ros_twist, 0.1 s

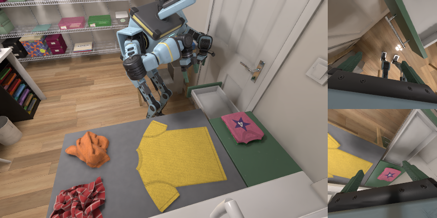R 486 -203 1017, 35 1 -94, -1 100 0, 110. L 374 217 832, 0 0 -100, 0 -100 0, 110. Base. Camera 805 -944 1553, -40 56 -73, 81 58 0

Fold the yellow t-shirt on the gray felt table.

right_twist: {linear: {x: 0.000, y: 0.000, z: 0.000}, angular: {x: 0.00, y: 0.00, z: 0.00}}
right_gripper: {position: 0.110}
left_twist: {linear: {x: 0.000, y: 0.000, z: 0.000}, angular: {x: 0.00, y: 0.00, z: 0.00}}
left_gripper: {position: 0.110}
cmd_vel: {linear: {x: 0.005, y: -0.005}, angular: {z: -0.03}}
